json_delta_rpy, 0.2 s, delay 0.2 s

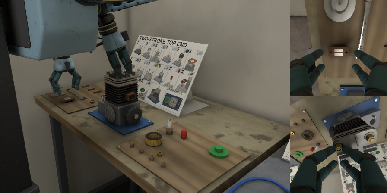R 346 11 195, 26 -16 -95, 53 85 0, 10, tips 19 -13 132, 19 14 132, -19 11 131, -19 -10 131. L 359 360 63, 0 0 -100, 98 -21 0, 64, tips 18 40 131, 19 -40 131, -19 -40 131, -19 40 131. Base. Camera -278 -561 412, 74 57 -34, 61 -79 0

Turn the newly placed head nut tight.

{"right": {"grip": 0.00, "thumb": {"thumb_x": 0.0, "thumb_y": 14.4, "thumb_z": -5.6}, "index": {"index_x": 0.0, "index_y": -22.9, "index_z": -11.0}, "middle": {"middle_x": 0.0, "middle_y": -17.5, "middle_z": -11.2}, "ring": {"ring_x": 0.0, "ring_y": 17.5, "ring_z": -11.2}}}
